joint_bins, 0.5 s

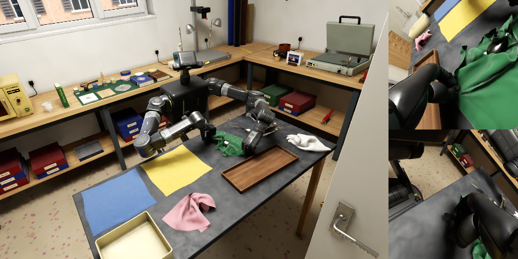R joints 85 44 -68 124 106 -73 -32, 335 -61 11, 0 1 -100, -33 94 1, 2, tips 18 34 106, 18 57 108, 6 44 69, -10 41 62, -22 40 56. L joints 95 19 -75 63 107 -74 -49, 594 15 14, 0 -1 -100, 0 100 -1, 0, tips 16 -50 122, 24 -50 124, 6 -49 124, -10 -43 56, -22 -42 51. Torso joints 176. Base. Camera 1252 -754 823, -70 46 -54, 59 80 -8

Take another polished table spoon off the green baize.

126 135 131 131 133 125 120 0 128 128 128 128 128 128 128 128 128 128 128 128 128 128 128 128 128 128 128 128 128 128 0 128 128 128 128 128 128 128 128 128 128 128 128 128 128 128 128 128 128 128
